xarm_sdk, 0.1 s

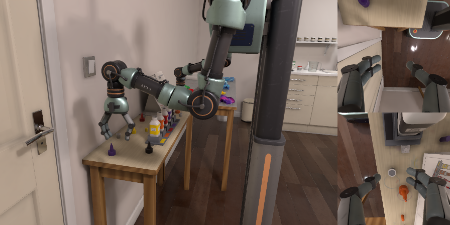R 366 -600 74, 0 1 -100, 100 0 0, 56, tips 0 -37 145, 12 36 146, -12 35 146. L 429 225 173, 0 0 -100, -100 1 0, 56, tips 0 37 145, 12 -36 147, -12 -36 147. Base. Camera 49 991 513, 23 -93 -28, -97 -25 2
right.set_servo_cartesian([366.2, -599.6, 74.5, -179.9, -0.4, 90.1])
right.set_gripper_position(374)
right.move_thumb(0.0, -37.1, 144.8)
right.move_index(11.5, 35.6, 146.4)
right.move_middle(-11.5, 35.4, 146.2)
left.set_servo_cartesian([429.2, 225.4, 173.4, 180.0, 0.1, -90.5])
left.set_gripper_position(376)
left.move_thumb(0.0, 37.0, 145.1)
left.move_index(11.5, -35.9, 146.6)
left.move_middle(-11.5, -35.9, 146.6)
base.move(0.0, 0.0, 0.0)

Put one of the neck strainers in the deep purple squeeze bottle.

right.set_servo_cartesian([358.5, -610.1, 59.6, -180.1, 0.1, 90.2])
right.set_gripper_position(377)
right.move_thumb(0.0, -36.6, 144.8)
right.move_index(11.5, 36.3, 146.4)
right.move_middle(-11.5, 35.5, 146.2)
left.set_servo_cartesian([429.2, 225.4, 173.3, 179.9, 0.1, -90.5])
left.set_gripper_position(379)
left.move_thumb(0.0, 37.6, 145.1)
left.move_index(11.5, -35.8, 146.6)
left.move_middle(-11.5, -35.8, 146.6)
base.move(0.0, 0.2, 0.0)
